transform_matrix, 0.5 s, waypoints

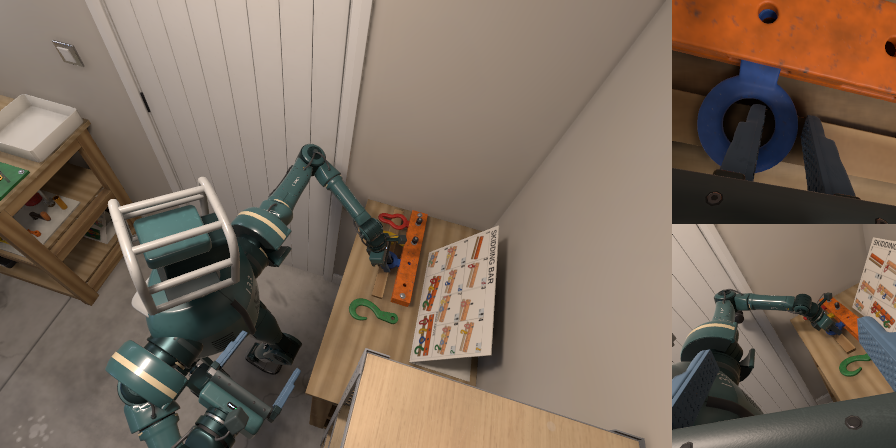R 286 -81 1345, -1 98 -20, 98 -3 -18, 110. L 372 479 879, 42 10 -90, 22 -98 0, 30. Base. Camera 440 -205 2063, -22 52 -83, 87 48 7
right matrix: 0.178 0.984 -0.011 0.286 0.202 -0.026 0.979 -0.081 0.963 -0.177 -0.204 1.345; gripper: 0.110
left matrix: 0.878 0.221 0.424 0.372 0.199 -0.975 0.098 0.479 0.435 -0.002 -0.901 0.879; gripper: 0.030
base: 0.000 0.000 0.000

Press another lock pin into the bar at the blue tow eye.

right matrix: 0.179 0.984 -0.011 0.287 0.203 -0.026 0.979 -0.081 0.963 -0.177 -0.204 1.345
left matrix: 0.876 0.214 0.432 0.374 0.192 -0.977 0.093 0.470 0.442 0.002 -0.897 0.923; gripper: 0.036
base: 0.000 0.000 0.001
